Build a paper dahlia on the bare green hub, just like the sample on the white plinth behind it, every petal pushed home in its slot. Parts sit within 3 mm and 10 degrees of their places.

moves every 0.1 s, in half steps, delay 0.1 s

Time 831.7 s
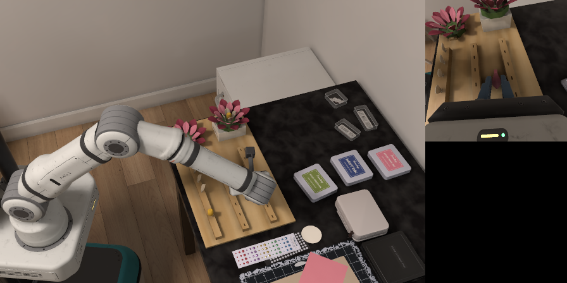C549 R510804478486575565598500520020e438712447

R467434522478504501500
R452430536467506500500
R438434546458508499500
R424452556451510500500
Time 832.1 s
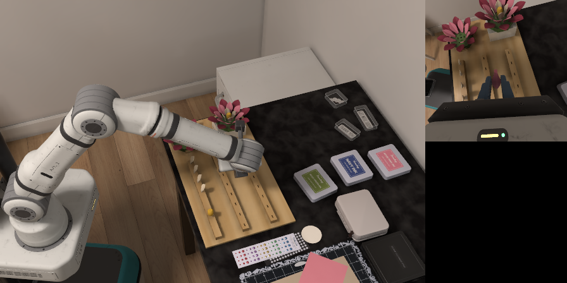C549 R501790486489588547599505515020e422699455

R417472561446510497500
R415492564444512495500
R415502564444514495500
R418516562445514494500
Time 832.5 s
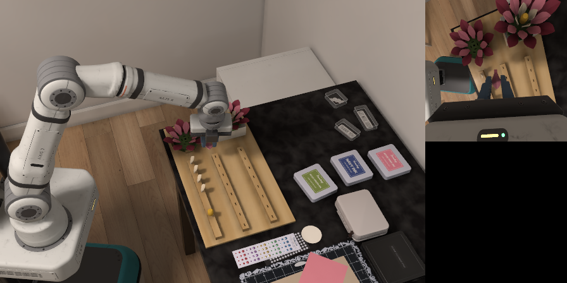C549 R485786498493599513600506506020e408692463

R423526558448512493500
R438536546459510493500
R455542533471508494500
R475538517483504497500
